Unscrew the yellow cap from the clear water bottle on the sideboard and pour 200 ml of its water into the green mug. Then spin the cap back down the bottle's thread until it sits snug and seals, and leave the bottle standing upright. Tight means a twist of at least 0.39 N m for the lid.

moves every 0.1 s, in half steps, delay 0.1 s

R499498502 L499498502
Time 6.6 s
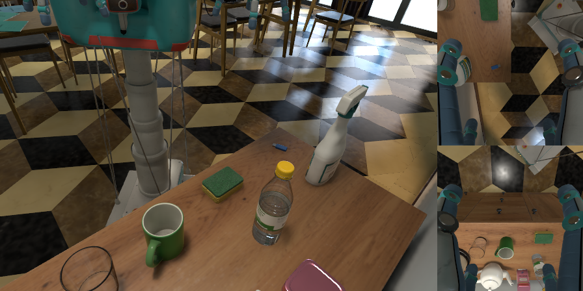C540 R428534387499600500600501494126t500427623i572500623m500572623r428500623e362492412 L518534401500600500400500506126t500573623i573500623m500427623r427500623e566493453

L494500492497496508500
L487504476493490519500
L481508464489484530500
L478512454486480538500
L474514448485478541500
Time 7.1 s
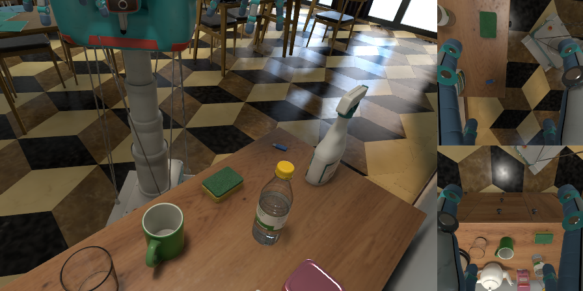C540 R428534387499600500600501494126t500427623i572500623m500572623r428500623e362492412 L514536394483598494401483498126t500573623i573500623m500427623r427500623e567494454

L471514445484476543500
L470516442484476545500
L470516442484476545500
L471516445484476545500
L471516445484476545500
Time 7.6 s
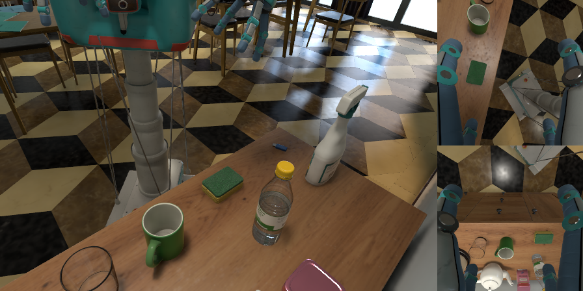C540 R428534387499600500600501494126t500427623i572500623m500572623r428500623e362492412 L505541378449582473419444482126t500573623i573500623m500427623r427500623e569498455

L470516447484474545500
L471516449484474545500
L475514453484474545500
L478512456482472545500
L484512462483470543500
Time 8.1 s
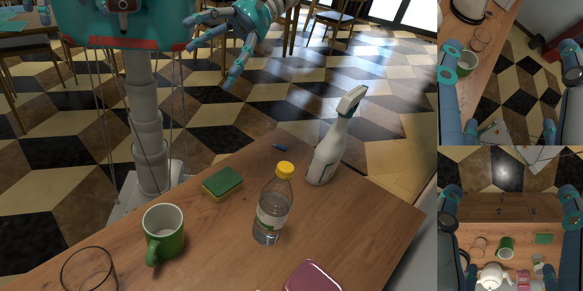C540 R428534387499600500600501494126t500427623i572500623m500572623r428500623e362492412 L497545363430549448456413477126t500573623i573500623m500427623r427500623e570505453

L489510471486468540500
L500510483489466536500
L513512494490464533500
Re500500500 L522518499493462531500e513582524
L528524499496458530500e507588522
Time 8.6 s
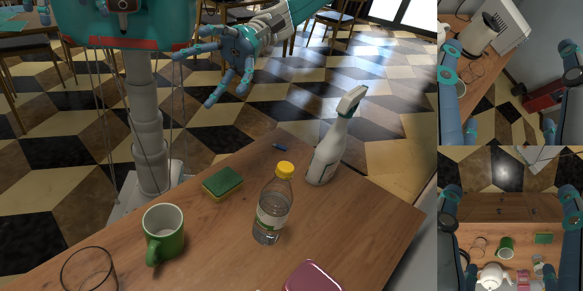C540 R428534387499600500600501494126t500427623i572500623m500572623r428500623e362492412 L498548357440519423496402480126t500573623i573500623m500427623r427500623e572519453

L534532495497456531500e499586515
L536536494497456531500
L537540492499456532500
L538542490502454530500
L536542489502454530500
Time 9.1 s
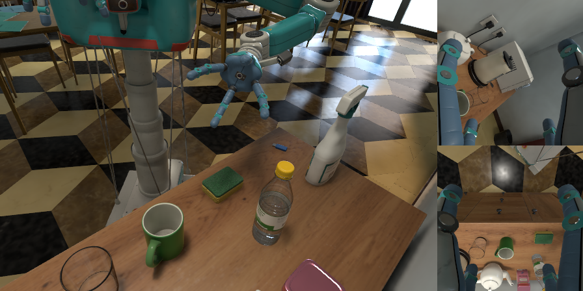C540 R428534387499600500600501494126t500427623i572500623m500572623r428500623e362492412 L508558354473505404532406487126t500573623i573500623m500427623r427500623e572542457

L536544488502454530500
L538546488503456529500
L536544488501456528500
L534540489501458526500
L531536490502464524500
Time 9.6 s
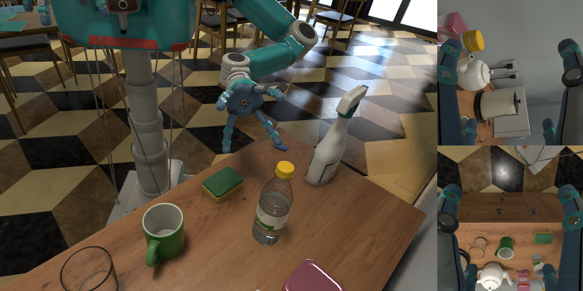C540 R428534387499600500600501494126t500427623i572500623m500572623r428500623e362492412 L519571351515504401559419505126t500573623i573500623m500427623r427500623e563564456

L526530492503468522500
L522524493502474518500
L517516495500480513500
L509506499
hold
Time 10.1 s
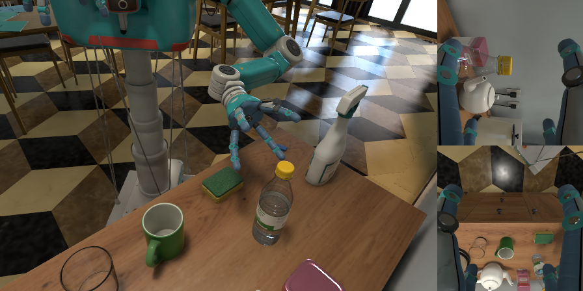C540 R428534387499600500600501494126t500427623i572500623m500572623r428500623e362492412 L526578349537510407568429519126t500573623i573500623m500427623r427500623e553575453

hold
hold
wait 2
L499494502
hold
hold
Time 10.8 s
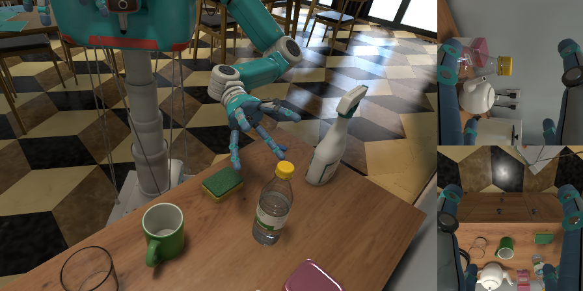C540 R428534387499600500600501494126t500427623i572500623m500572623r428500623e362492412 L526578349537510408568430520126t500573623i573500623m500427623r427500623e553575452

hold
R501496503500542500500t500507500i494500500m500494500r506500500 L506518494498500499500
R501496503500582500500t500512500i488500500m500488500r512500500 L511538483496500499500
R501498503500596500500t500511500i489500500m500489500r511500500 L513552475494500498500
R499498502500598500500t500509499i490500499m500490499r510500499e499480508 L515558469494500498500
R499498502500598500500t500506499i490500499m500490499r510500499 L517560466496500499500
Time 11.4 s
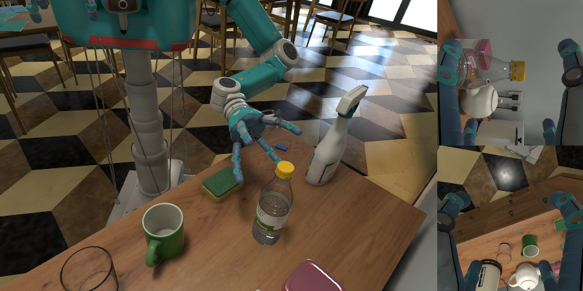C540 R428534387499600500586501448110t500438624i562500624m500562624r438500624e362490413 L528585345538507408567429522126t500573623i573500623m500427623r427500623e550577452

R501496503500598500500t500505500i489500500m500489500r511500500 L518554462496500499500
R501496503500598500500t500505500i488500500m500488500r512500500 L518546462
R500498500500600500500t500506500i488500500m500488500r512500500 L515538463
R499498502500598500500t500508500i488500500m500488500r512500500e503480510 L514532467
R499498504500598500500t500508500i495500500m500495500r505500500 L513528469
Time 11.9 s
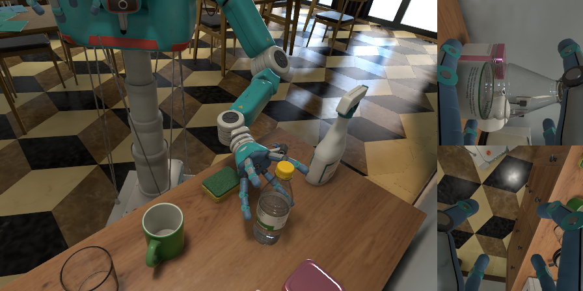C540 R428534387500600500509500400084t500448623i545500623m500545623r455500623e362486415 L533600334538504407567429524126t500573623i573500623m500427623r427500623e543581447

R501498504500598500500t500509500i495500500m500495500r505500500 L512524472
R501498503500598500500t500509500i496500500m500496500r504500500e507480511 L511520476
R499498502500598500500t500504500i492500499m500492499r508500499 L509516482
R501496503499598502500t500517496i472500491m500472491r528500491 L507512487
R501496504499598502500t500503499i496500499m500496499r504500499 L505504493
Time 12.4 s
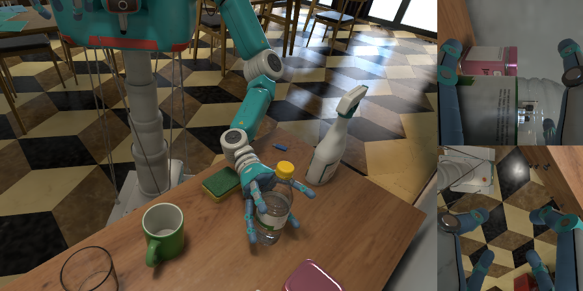C540 R428534387500600500425500434063t500460623i536500623m500536623r464500623e363480418 L536607327537504407567429524126t500573623i573500623m500427623r427500623e537581441

R501498503500592500500t500500501i508500502m500508502r492500502e506478513 L501500498
R499498502500556500500t500495502
R499498502500520500500
hold
Ri501500500m500501500r499500500
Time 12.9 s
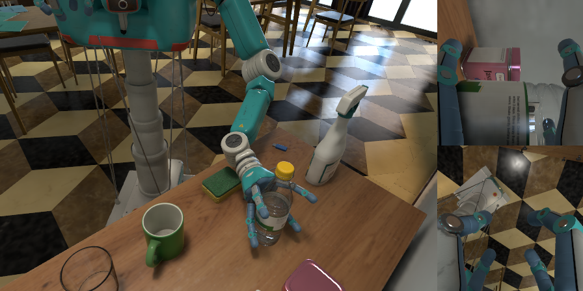C540 R428534387499600500400499490058t500464623i535500623m500535623r465500623e364476420 L536608325537504407566429524126t500573623i573500623m500427623r427500623e536581440

hold
hold
R499496502
R499494504
R501494504
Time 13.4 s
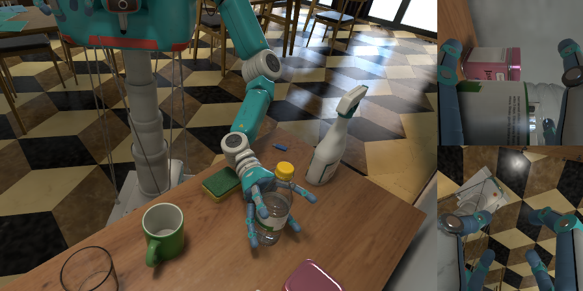C540 R428534387499600500401499490059t500464623i536500623m500536623r464500623e364476420 L536608325537504407567429524126t500573623i573500623m500427623r427500623e536581440

hold
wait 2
Lt500495500i495500500m500505500r505500500
hold
Lt500495500i495500500m500505500r505500500
Lt500496500i496500500m500504500r504500500
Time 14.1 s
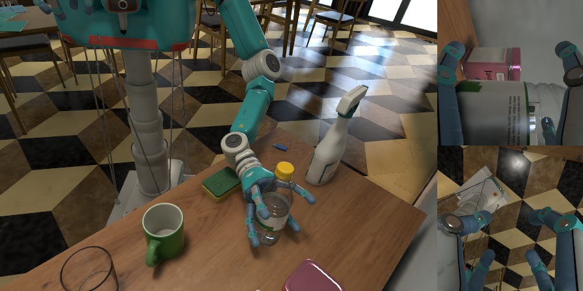C540 R428533387499600500401499490059t500464623i536500623m500536623r464500623e364476420 L536608325538504407566429524123t500568623i568500623m500432623r432500623e536581440

Lt500497500i496500500m500504500r504500500
Lt500498500i496500500m500504500r504500500
Lt500497500i496500500m500504500r504500500
Li496500500m500504500r504500500
Lt500497500i496500500m500504500r504500500
Lt500497500i496500500m500504500r504500500
Lt500497500i496500500m500504500r504500500
Lt500497500i496500500m500504500r504500500
Lt500497500i496500500m500504500r504500500
Lt500497500i496500500m500504500r504500500
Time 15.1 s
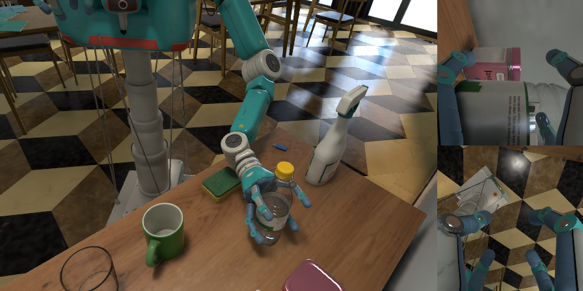C540 R428533387499600500401499490059t500464623i536500623m500536623r464500623e364476420 L536608325538504407566429524101t500558623i556500623m500444623r444500623e536581440

Lt500496500i496500500m500504500r504500500
Lt500496500i496500500m500504500r504500500
Lt500496500i496500500m500504500r504500500
Lt500497500i495500500m500504500r505500500
Lt500497500i495500500m500505500r505500500
Lt500497500i495500500m500505500r505500500
Lt500496500i495500500m500505500r505500500
Lt500496500i495500500m500505500r505500500
Lt500496500i501500500m500505500r505500500
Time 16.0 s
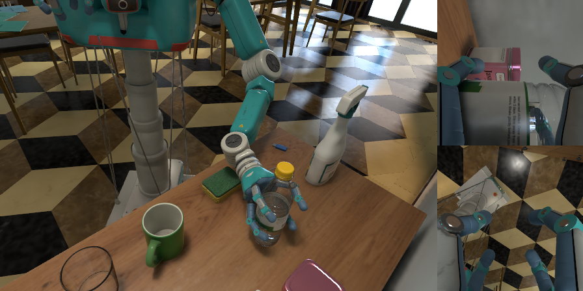C540 R428533387499600500401499490059t500464623i536500623m500536623r464500623e364476420 L536608325538504407566429524081t500549623i545500623m500455623r455500623e536581440

Lt500496500i502500500m500505500r505500500
Lt500496500m500505500r505500500
Lt500495500m500505500r500500499
Lt500495500m500505500r499500500
Lt500500499m500505500r498500500
